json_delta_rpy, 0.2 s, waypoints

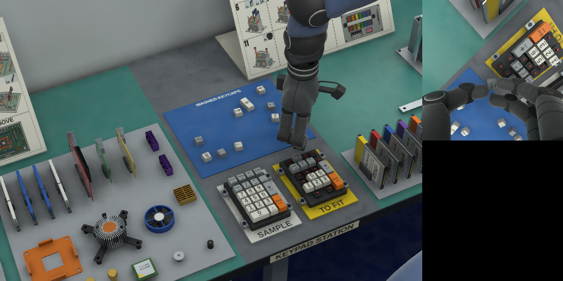R 713 -22 902, 1 -1 -100, -77 63 -1, 4, tips 0 -17 159, 15 14 162, -15 5 158. Camera -237 438 1964, 67 -19 -72, -31 -95 -3

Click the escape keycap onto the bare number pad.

{"arm": {"position": {"x": -41.0, "y": 41.7, "z": -3.0}, "rotation": {"roll": 0.2, "pitch": 0.6, "yaw": 34.5}, "grip": 0.00, "thumb": {"thumb_x": 0.0, "thumb_y": 4.3, "thumb_z": -2.1}, "index": {"index_x": 0.0, "index_y": -5.7, "index_z": -3.1}, "middle": {"middle_x": 0.0, "middle_y": -0.2, "middle_z": 0.0}}}
